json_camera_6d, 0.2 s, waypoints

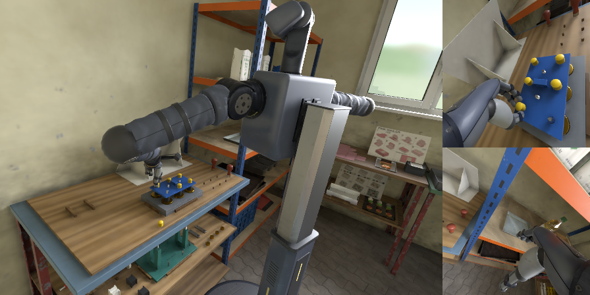R 334 -173 1365, -12 93 33, -64 -33 69, 96, tips 15 -12 123, 21 106 124, 4 106 125, -13 107 122, -28 104 102. L -292 160 1030, -12 93 33, 16 35 -92, 17, tips 14 -30 124, 25 -64 125, 5 -60 125, -10 -43 56, -22 -42 51. Base. Camera 632, 12 -94 -33
{"right": {"position": [0.334, -0.173, 1.365], "rotation": [-0.758, 0.129, -0.639, -0.641, -0.331, 0.693], "gripper": 0.096, "thumb": [0.015, -0.012, 0.123], "index": [0.021, 0.106, 0.124], "middle": [0.004, 0.106, 0.125], "ring": [-0.013, 0.107, 0.122], "little": [-0.028, 0.104, 0.102]}, "left": {"position": [-0.292, 0.160, 1.030], "rotation": [0.979, 0.060, 0.192, 0.160, 0.350, -0.923], "gripper": 0.017, "thumb": [0.014, -0.030, 0.124], "index": [0.025, -0.064, 0.125], "middle": [0.005, -0.060, 0.125], "ring": [-0.010, -0.043, 0.056], "little": [-0.022, -0.042, 0.051]}, "base": [0.000, 0.000, 0.000]}

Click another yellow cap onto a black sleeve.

{"right": {"position": [0.334, -0.173, 1.365], "rotation": [-0.758, 0.129, -0.639, -0.641, -0.331, 0.693], "gripper": 0.096, "thumb": [0.015, -0.012, 0.123], "index": [0.021, 0.106, 0.124], "middle": [0.004, 0.106, 0.125], "ring": [-0.013, 0.107, 0.122], "little": [-0.028, 0.104, 0.102]}, "left": {"position": [-0.292, 0.160, 1.031], "rotation": [0.980, 0.060, 0.192, 0.159, 0.350, -0.923], "gripper": 0.029, "thumb": [0.015, -0.025, 0.124], "index": [0.025, -0.069, 0.125], "middle": [0.005, -0.069, 0.125], "ring": [-0.010, -0.041, 0.062], "little": [-0.021, -0.040, 0.056]}, "base": [0.000, 0.000, 0.000]}
